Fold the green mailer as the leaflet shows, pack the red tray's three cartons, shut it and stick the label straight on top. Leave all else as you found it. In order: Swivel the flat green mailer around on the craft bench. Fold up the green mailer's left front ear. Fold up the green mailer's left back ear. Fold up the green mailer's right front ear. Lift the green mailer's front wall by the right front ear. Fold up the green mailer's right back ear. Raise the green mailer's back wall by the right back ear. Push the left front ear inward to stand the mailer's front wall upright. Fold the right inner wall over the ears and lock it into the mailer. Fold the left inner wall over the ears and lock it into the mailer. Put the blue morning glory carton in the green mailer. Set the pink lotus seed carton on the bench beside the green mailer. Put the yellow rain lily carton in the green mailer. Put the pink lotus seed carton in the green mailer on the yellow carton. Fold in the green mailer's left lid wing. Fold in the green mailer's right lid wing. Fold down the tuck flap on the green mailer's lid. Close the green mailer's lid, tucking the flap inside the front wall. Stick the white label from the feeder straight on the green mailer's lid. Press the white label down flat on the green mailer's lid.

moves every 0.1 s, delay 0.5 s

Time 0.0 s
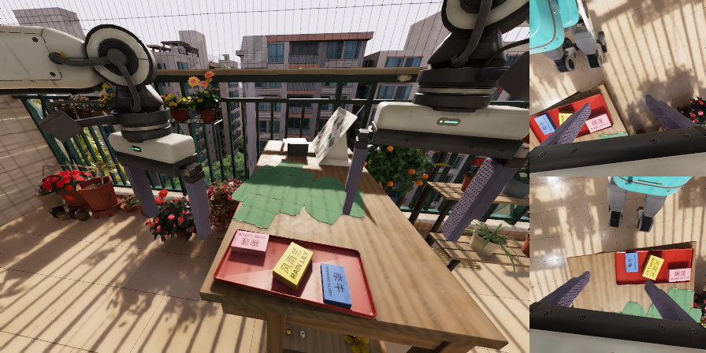C529 R552553307500600500409500540128e594498247 L457564318500600500409500540128e390501285 E524528

hold
R500498500 L500498500
R500494500e500494500 L500494500e500494500
R500488500e500487500 L500487500e500487500
R500482500e500481500 L500482500e500481500
R500477500e499479500 L500478500e500479500
R500474500e499478500 L500475500e501478499
R499477500e499479500 L500476500e501479499
R499480500e500480500 L500479500e500480500
R500480500e500480500 L500480500e500480500
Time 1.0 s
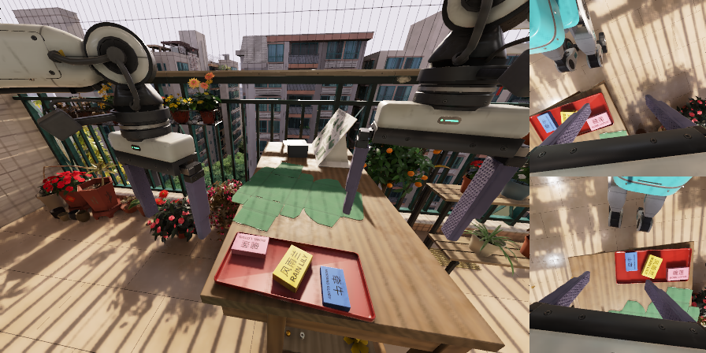C529 R552552307500600500409500540128e594499246 L457564318500600500409500540128e390502285 E524528

R501479500e500480500 L500480500e500480500
R501481500e501480500 L500481500e500480500
R500481500e501480500 L500481500e500480500
R500480500e500480500 L500481500e500480500
R500480500e500480500 L500480500e500480500
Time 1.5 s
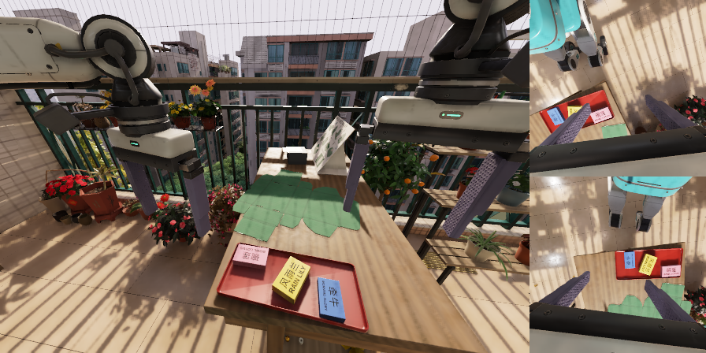C529 R552551307500600500409500540128e594498246 L457563318500600500409500540128e390502284 E524528

R500480500e500480500 L500480500e500480500
R500480500e500480500 L500480500e500480500
R500481500e500480500 L500481500e500480500
R500481500e500480500 L500481500e500480500
R500481500e500480500 L500481500e500481500
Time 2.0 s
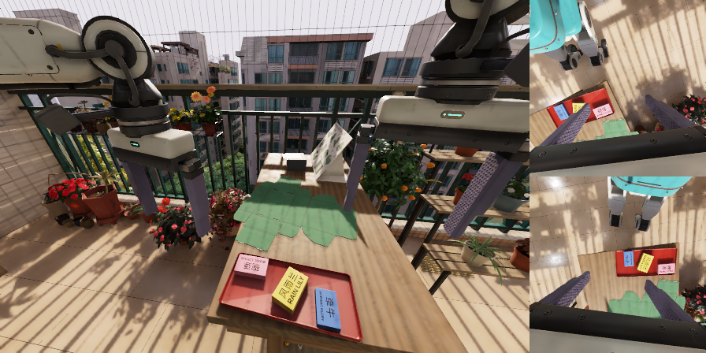C529 R552551307500600500409500540128e594498246 L457563318500600500409500540128e390502284 E524528

R500483500e501481500 L500483500e499482501
R500489500e502485501 L500489500e499485501
R500496500e501492501 L500496500
hold
hold
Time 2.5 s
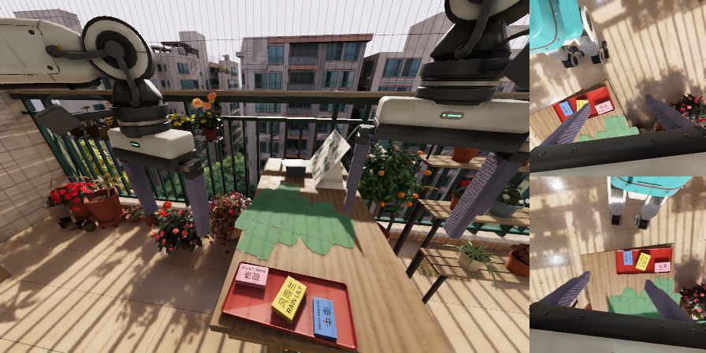C529 R552551307500600500409500540128e594498246 L457563318500600500409500540128e390502284 E524528

hold
hold
L500499500
hold
L498499501500499500500
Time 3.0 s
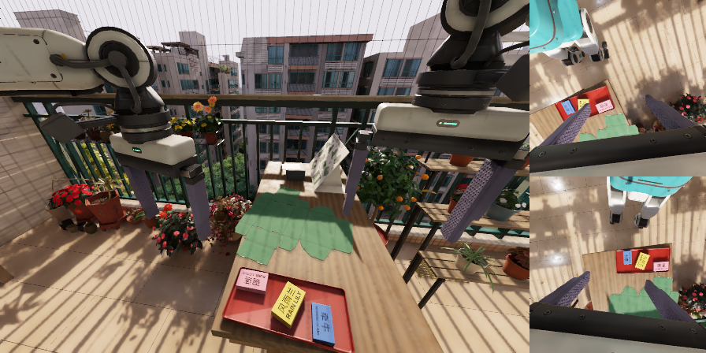C529 R552553307500600500409500540128e595498246 L457565318500600500409500540128e390501285 E524528

L495499502500498499500
L493499502500496498500e492505495
L491499502500495498500e491505492
L489499503500494497500e490508492
L488500503500494497500e488510491
L487501503500493496500e487513491
L486502503500492496500e486516491
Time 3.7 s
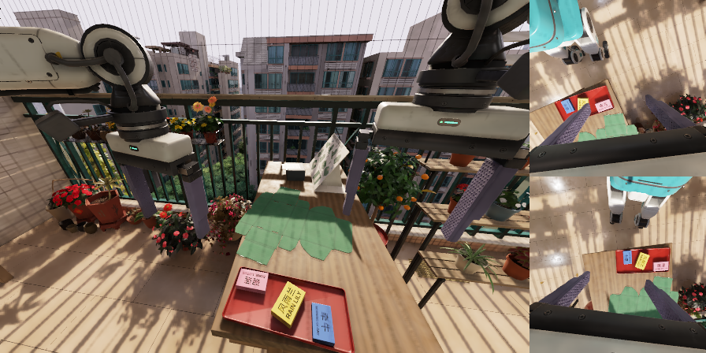C529 R552553307500600500409500540128e594498246 L455564318501600500408501538128e389502284 E524528

L486502503499492495500e485518491
L488504502499493494500e486520492
L490506501498493494500e486523494
L491508500497493494500e488525496
L494509500497494493500e489527497
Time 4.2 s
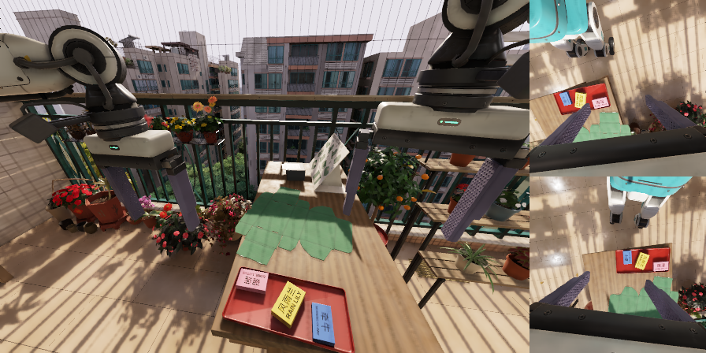C529 R552553307500600500409500540128e594498246 L449564320508600500404507527128e383507280 E524528

L498510500497496493500e491528500
L502511500497497494500e494528505
L506511500496498494500e497529509
L510511499496500494500e500528512
L513511499496502495500e502527515
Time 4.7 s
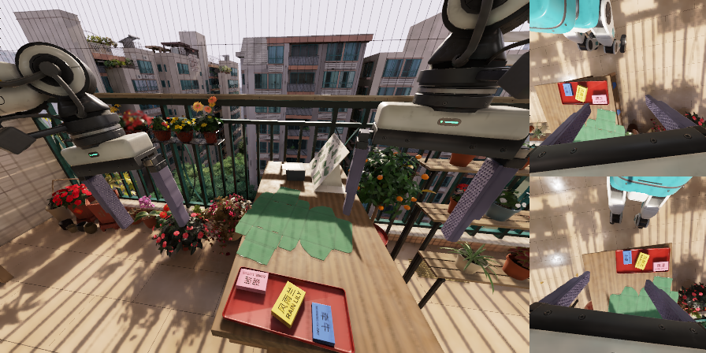C529 R552553307500600500409500540128e595498246 L444567321520598499403520513128e375520276 E524528

L516510498497503496500e506524520
L519509498497504497500e509523521
Re500499499 L521507499498505498500e512519524
Re500499499 L522505499498506500500e514513525
L523503498500507501500e516508526
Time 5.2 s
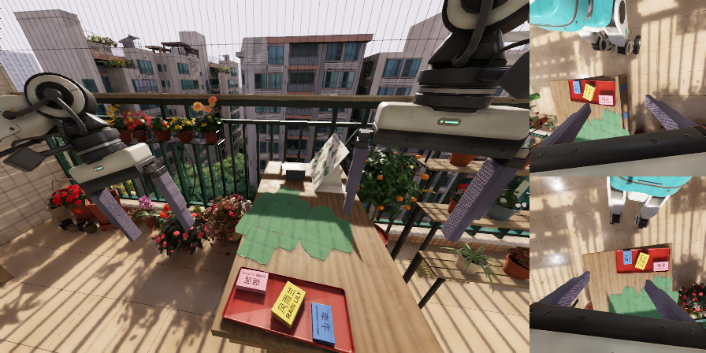C529 R552553307500600500409500540128e595498246 L447573321532594493406533508128e372536279 E524528

L522502498500507502500e517504525
Re500498500 L520502498501507504500e518499524
L518500499503507505500e518495523
Re499500500 L516499499503507506500e518491521
Re498500500 L514498499503506506500e518488519
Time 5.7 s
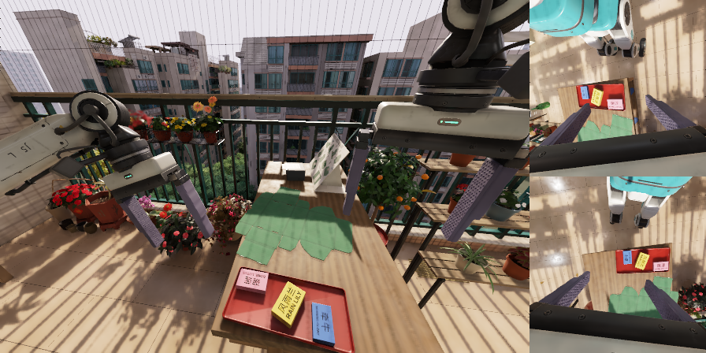C529 R552553307500600500409500540128e594497246 L458577320534593486408536515128e377547291 E524528

L512497500504505506500e517485515
L509497501505505507500e517485514
Re502503502 L507497502505504507500e516485512
L506497502505503507500e513484509
R500500500 L504496503505503506500e512485507
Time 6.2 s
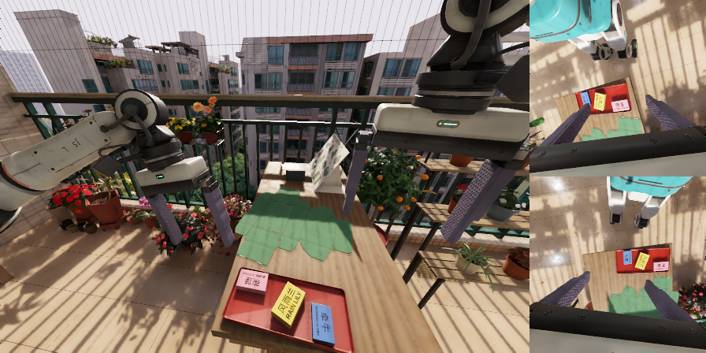C529 R552553307500600500409500540128e594497246 L468578319523596485408527529128e387546304 E524528

L502496503505502506500e510485505
L501497503504501505500e509488504
L501497502504501504500
L501498502503501503500e506492502
L500498501502501502500
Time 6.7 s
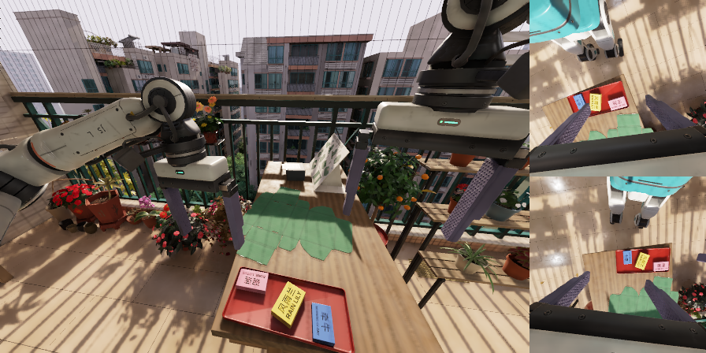C529 R552553307500600500409500540128e594498246 L472576320509599493408511538128e396537311 E524528

hold
L500500500500500501500
hold
hold
hold
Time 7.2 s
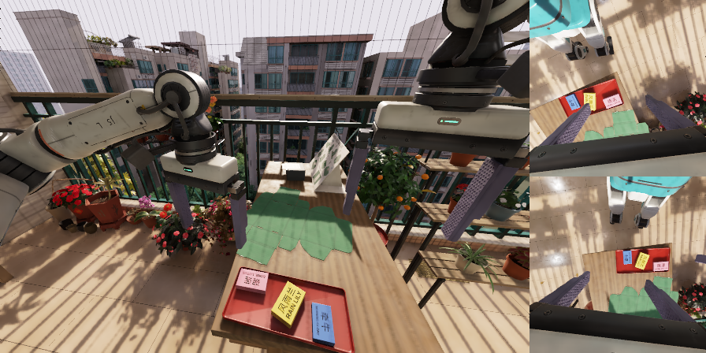C529 R552553307500600500409500540128e594498246 L472574321501600500408501540128e401531313 E524528

hold
B499500503
B499500509
B498500517
B497500523
R499500500 L499500500 B495500529
R499500500 B494500536
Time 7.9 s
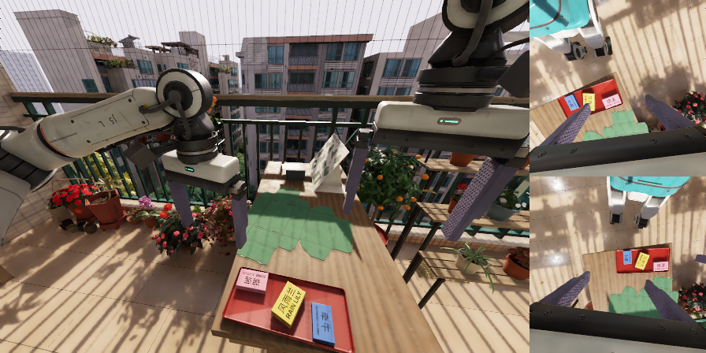C529 R552553307500600500409500540128e594498247 L472574321500600500408500540128e402530314 E524528

B493500542
B493500548
B492499553
B491499558
R499500500 B490499563
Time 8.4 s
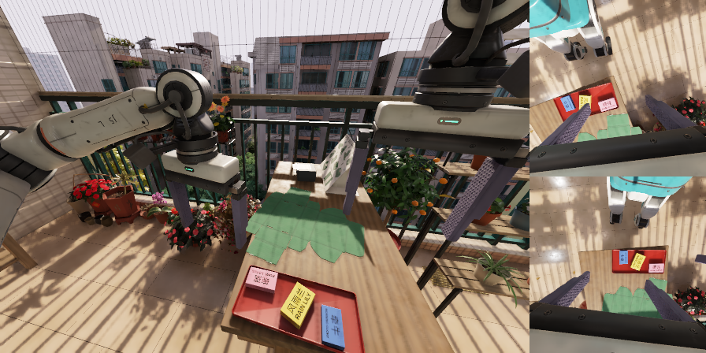C529 R552553307500600500409500540128e594498246 L472574321500600500408500540128e401530313 E524528

L499500500 B490500568
L499500500 B490499571
B489499574
B488499578
B488499580
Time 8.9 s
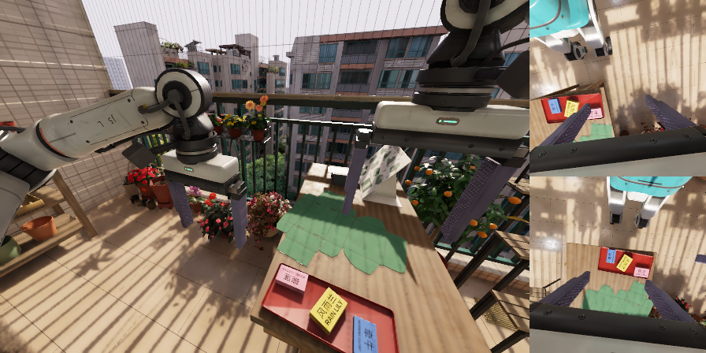C529 R552553307500600500409500540128e594498247 L472574321500600500408500540128e401530313 E524528

L499500500 B488499582
B487499583
B487499584
B487499585
B487499585
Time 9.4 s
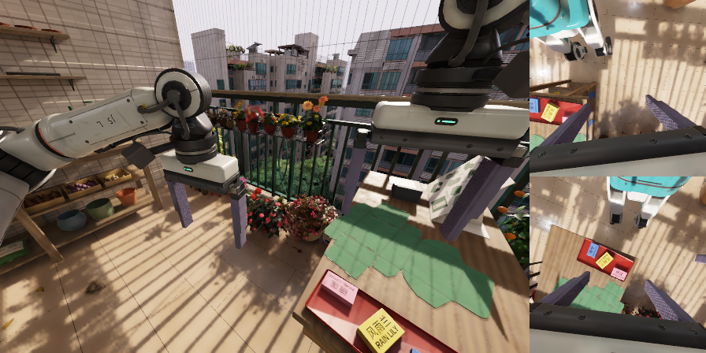C529 R551553308500600500409500540128e594498247 L472574321500600500408500540128e401530313 E524528

B488499584
B488499582
B488499580
B488499577
B489500575
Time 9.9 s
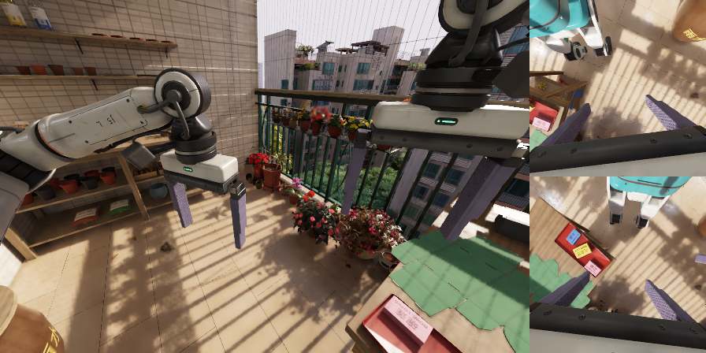C529 R551553308500600500409500540128e594498247 L472574321500600500408500540128e401530313 E524528

B489500572
B490499568
B490499563
B491500558
B492500553
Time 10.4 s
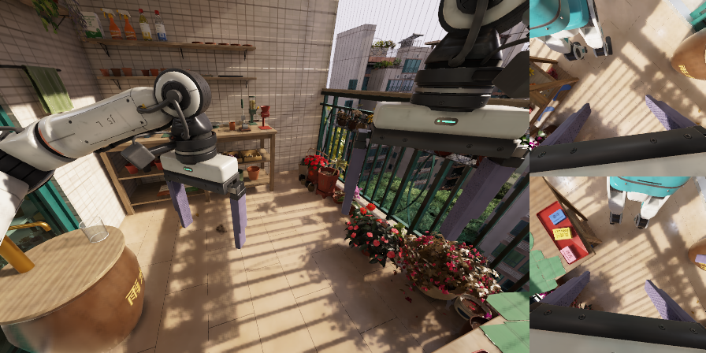C529 R551553308500600500409500540128e594498247 L472574321500600500408500540128e401530313 E524528

B493499548
R501500500 L501500500 B494499543
B494500537
B495500530
R500500500 B496500523
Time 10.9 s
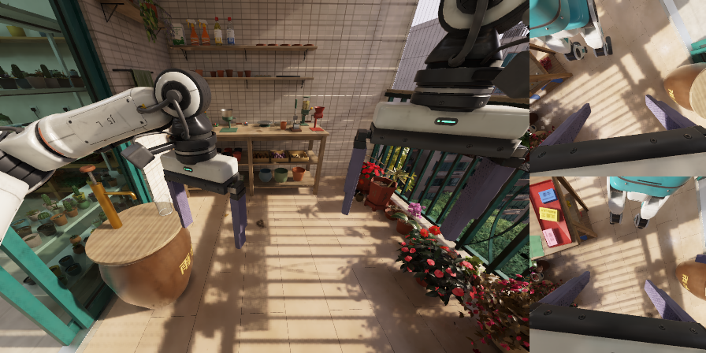C528 R551553308500600500409500540128e594498247 L472574321500600500408500540128e401531313 E524528

L501500500 B498500517
R502500500 L502500500 B499500510
R501500500
hold
hold
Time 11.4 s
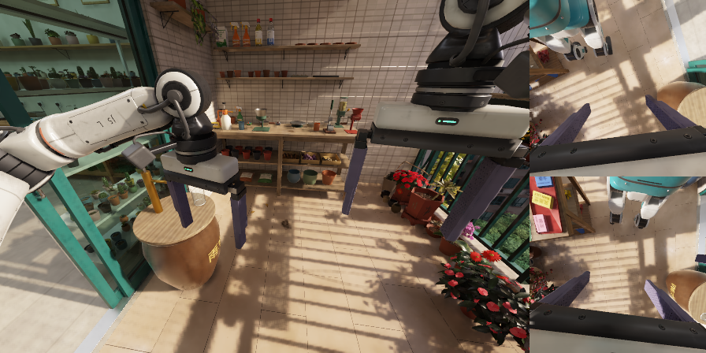C529 R552553308500600500409500540128e594498247 L472574321500600500408500540128e401530313 E524528

hold
hold
B502500499
B506500498
B513500496
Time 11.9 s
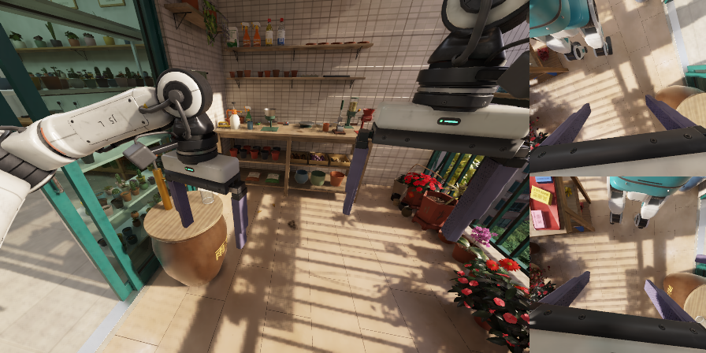C529 R552553307500600500409500540128e594498247 L473574321500600500408500540128e402530314 E524528

B520500494
B527500492
B533500490
B538499488
B543499486
B549499484
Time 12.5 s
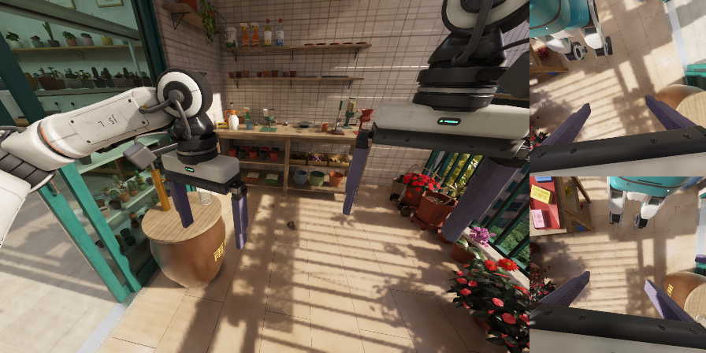C528 R552553307500600500409500540128e595498247 L473574321500600500408500540128e402530314 E524528

B554499482
B558499481
B561499481
L501500500 B565499480
B568499478
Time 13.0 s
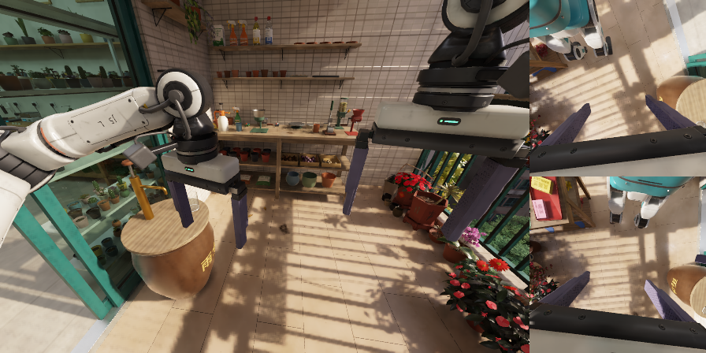C528 R552553307500600500409500540128e595498247 L473574321500600500408500540128e402530314 E524528

B570499477
B571498477
B572498477
B573498477
R501500500 B573499477
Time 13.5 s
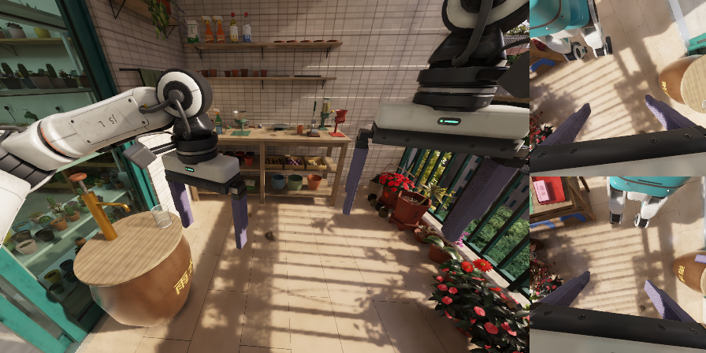C528 R552553307500600500409500540128e595498247 L473574321500600500408500540128e402530314 E524528

B572499477
B570499477
B568498478
B566498479
B563499480
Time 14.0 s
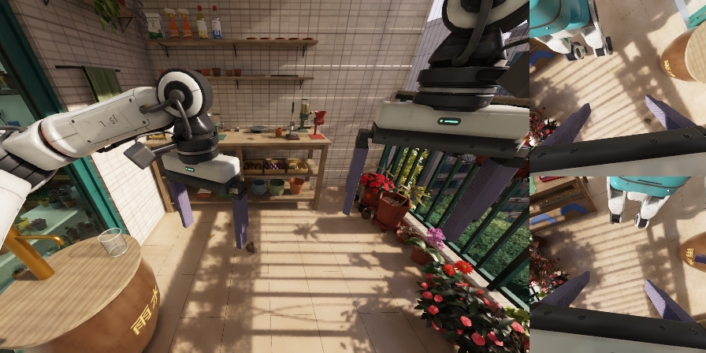C528 R552553307500600500409500540128e595498247 L473574321500600500408500540128e402530314 E524528

B559499481
B555499482
R499500499 B551499484
B546500485
L499500500 B540500487
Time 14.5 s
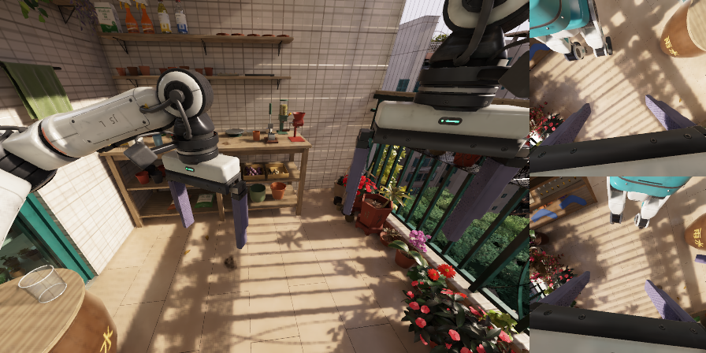C529 R552553307500600500409500540128e595498246 L473574321500600500408500540128e402530314 E524528

B534500489
B528499491
B522499493
B516500495
B509500497
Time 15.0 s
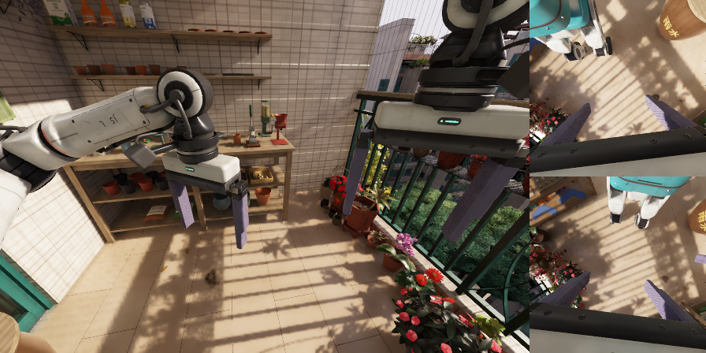C529 R552553307500600500409500540128e594498246 L473574321500600500408500540128e402530313 E524528

B504500498
B502500496
B504500492
B507500486
B511500481
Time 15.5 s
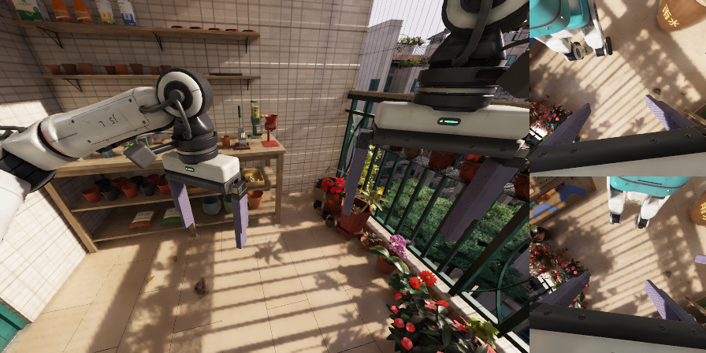C529 R552553307500600500409500540128e594498246 L472574321500600500408500540128e401530313 E524528

B514500475
R501500500 L501500500 B517500470
B519499465
B521499460
R501500500 B524499456
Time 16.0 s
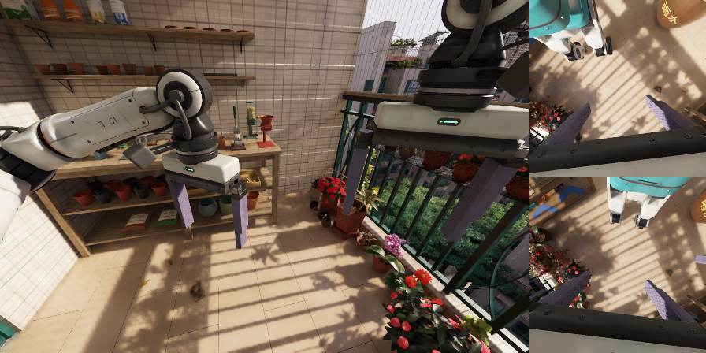C528 R552553307500600500409500540128e595498247 L473574321500600500408500540128e402530314 E524528

B527499451
B529499447
B531498442
L501500500 B533498439
B535498435
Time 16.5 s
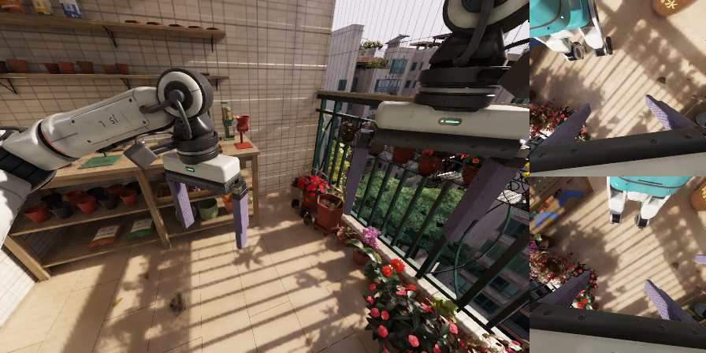C529 R552553307500600500409500540128e595498246 L473574321500600500408500540128e402530314 E524528

B537498432
B538497428
B540497425
R501500499 B541497423
B543497421
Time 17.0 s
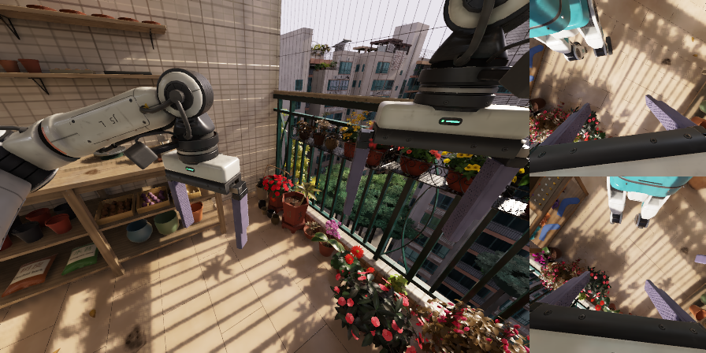C528 R552553307500600500409500540128e595498246 L473574321500600500408500540128e402530314 E524528

B544497419
R501500500 B544497417
B545496416
B546496415
B546496414
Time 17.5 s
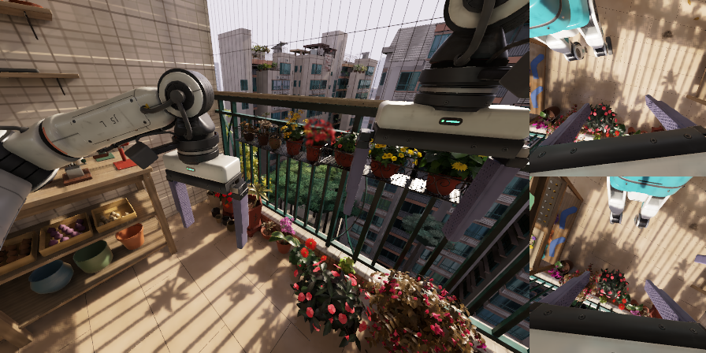C529 R552553307500600500409500540128e595498246 L473574321500600500408500540128e402530314 E524528

L501500500 B546497414
B546497414
B546496415
B545496415
B545496416
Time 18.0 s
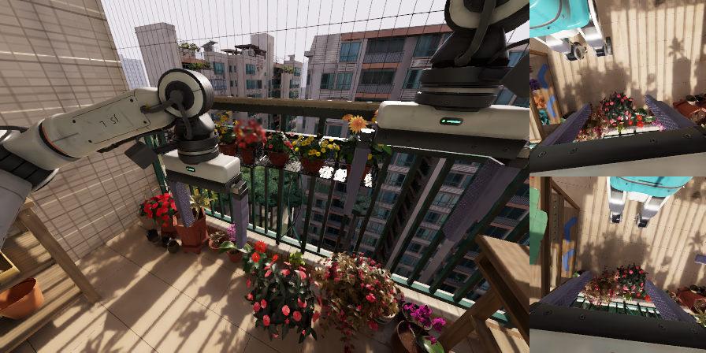C529 R552553307500600500409500540128e595498246 L473574321500600500408500540128e402530314 E524528

B544497418
B543497420
B542497422
B541497424
B540497426
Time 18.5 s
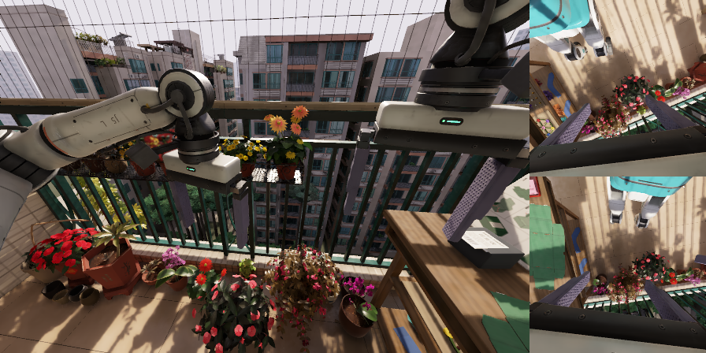C529 R552553307500600500409500540128e595498246 L473574321500600500408500540128e402530314 E524528

B538498429
B536498433
B534498437
B532498440
B530498444
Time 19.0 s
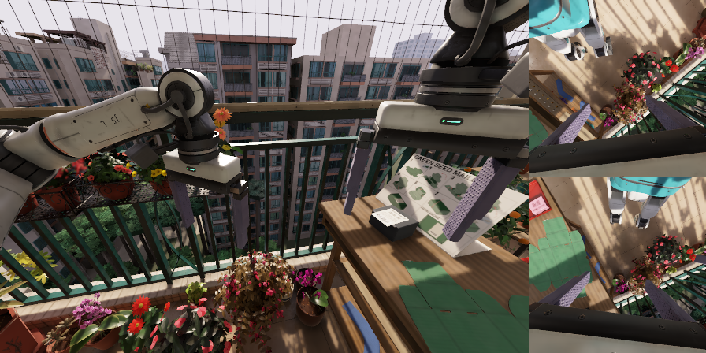C529 R552553307500600500409500540128e595498246 L473574321500600500408500540128e402530314 E524528

B528499448
B525499453
R499500500 L499500500 B522499458
B520499463
B518500467
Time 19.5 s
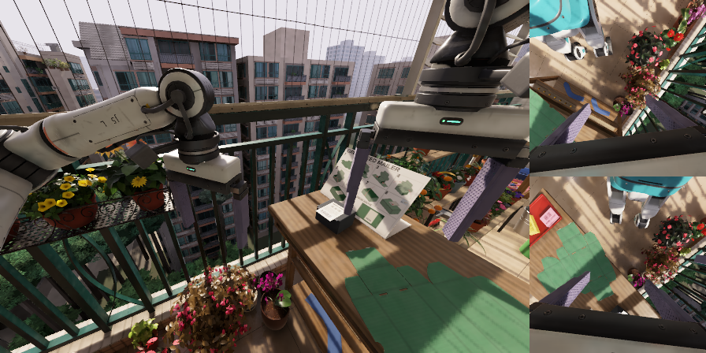C529 R552553307500600500409500540128e595498246 L473574321500600500408500540128e402530314 E524528

L499500500 B515500472
B512500477
B509500483
R499500500 L499500499 B507500488
B504500494
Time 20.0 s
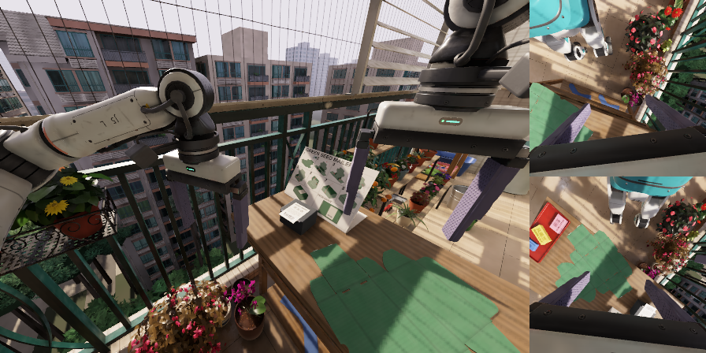C529 R552553307500600500409500540128e595498246 L473574321500600500408500540128e402530314 E524528

hold
hold
hold
hold
hold
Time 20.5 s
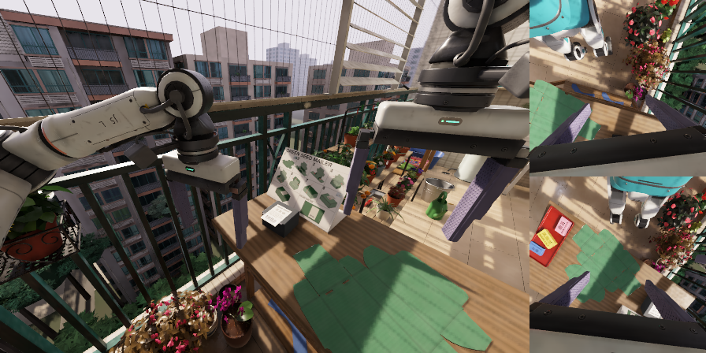C529 R552553307500600500409500540128e594498247 L473574321500600500408500540128e402530314 E524528

E493502
E471507
E439514
E407521
E386526
